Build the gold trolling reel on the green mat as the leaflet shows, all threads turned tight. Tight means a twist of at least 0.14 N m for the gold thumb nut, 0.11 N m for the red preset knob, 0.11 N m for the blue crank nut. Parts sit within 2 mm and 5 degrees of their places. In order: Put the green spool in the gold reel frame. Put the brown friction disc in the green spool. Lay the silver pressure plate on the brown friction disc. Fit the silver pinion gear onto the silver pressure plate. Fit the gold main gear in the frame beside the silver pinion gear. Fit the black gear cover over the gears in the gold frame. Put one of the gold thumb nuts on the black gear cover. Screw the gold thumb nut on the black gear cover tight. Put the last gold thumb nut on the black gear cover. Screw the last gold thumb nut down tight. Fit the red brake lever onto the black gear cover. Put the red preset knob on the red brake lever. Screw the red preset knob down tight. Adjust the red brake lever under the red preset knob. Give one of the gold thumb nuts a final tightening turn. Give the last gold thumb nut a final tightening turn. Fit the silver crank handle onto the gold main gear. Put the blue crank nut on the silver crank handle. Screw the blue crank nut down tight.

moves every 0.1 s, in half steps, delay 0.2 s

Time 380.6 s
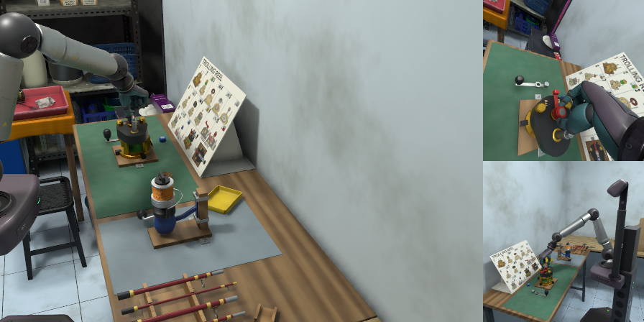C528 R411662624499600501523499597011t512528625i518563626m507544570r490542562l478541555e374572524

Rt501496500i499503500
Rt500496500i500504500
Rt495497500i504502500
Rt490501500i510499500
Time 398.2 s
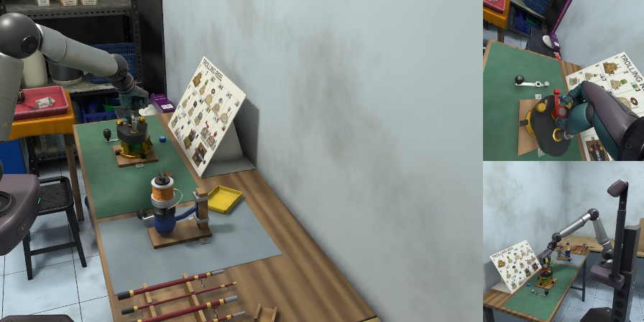C528 R411663624499600501523499597011t514528625i515564626m507544570r490542562l478541555e374572524

Rt498496500i502504500
Rt493498500i507501500
Rt487503500i512497500
Rt485507500i513493500
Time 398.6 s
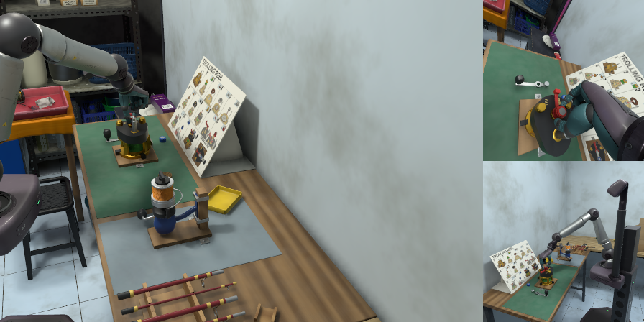C528 R411663623499600501524499597017t513524624i518568626m507545570r490542562l478541555e374572524

Rt490508500i509492500
Rt499510500i502491499
Rt507512499i496489497
Rt510513498i493487496
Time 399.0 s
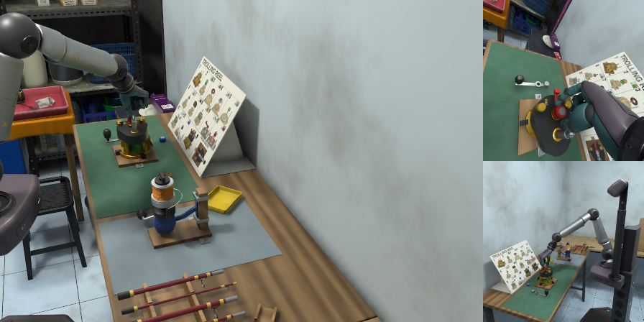C528 R411663623499600501524499597005t499532624i531559626m507545570r490542562l478541555e374572524

Rt511507499i494490497
Ri494490497
Rt511507499i494491496
Rt511508498i493491496
